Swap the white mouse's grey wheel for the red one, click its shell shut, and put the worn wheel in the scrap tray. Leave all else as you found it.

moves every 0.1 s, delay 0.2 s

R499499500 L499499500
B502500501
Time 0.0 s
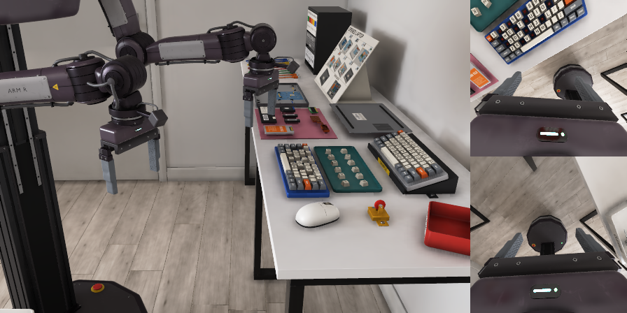C524 R448607457500600500444500417110e359564469 L518604539500600500444500417110e432562564

B505501504
R499500499 B511503507
B517505511
B522507514
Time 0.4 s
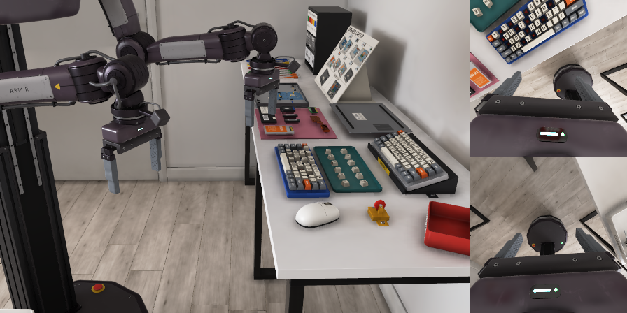C524 R450607457500600500445500417110e360564469 L519604540500600500445500417110e433562564

B527508517
B532509520
L498499500 B536510523
B539512526
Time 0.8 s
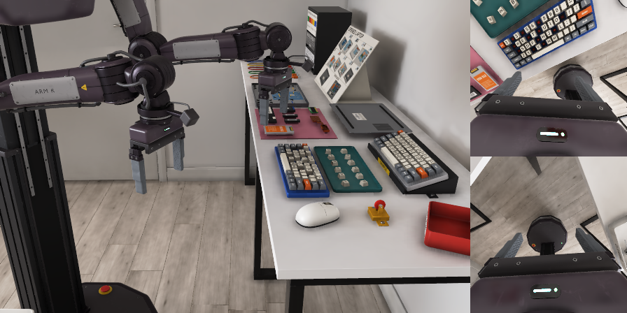C524 R464607457500600500449500414110e373564466 L530604544500600500449500414110e441561564

B542513528
B546514530
B549514531
B550515533
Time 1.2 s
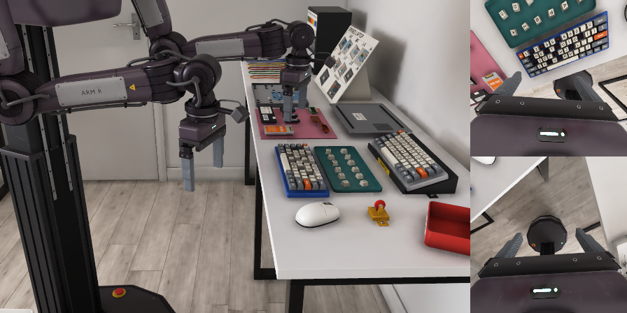C524 R487607460500600500456500410110e394564462 L545604552500600500456500410110e455562564

B551515533
B552516534
B552516534
B551516534
